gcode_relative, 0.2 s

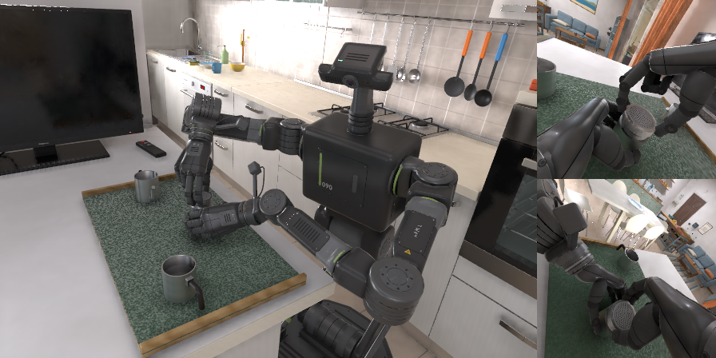R 430 -201 113, -2 1 -100, 83 56 -1, 51, tips 15 10 125, 23 76 125, 5 77 125, -10 43 56, -22 42 51. L 429 -205 57, -13 -87 -47, -99 15 0, 52, tips 15 -12 124, 21 -79 125, 4 -80 125, -12 -78 122, -27 -87 110. Base. Camera 895 447 561, -66 -60 -45, -69 72 6

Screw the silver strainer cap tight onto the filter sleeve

T1 G91 G1 X-0.2 Y0.5 Z-4.5 A0.0 B0.0 C0.0 S36.9
T2 G91 G1 X0.0 Y0.0 Z0.0 A0.0 B0.0 C0.0 S37.3
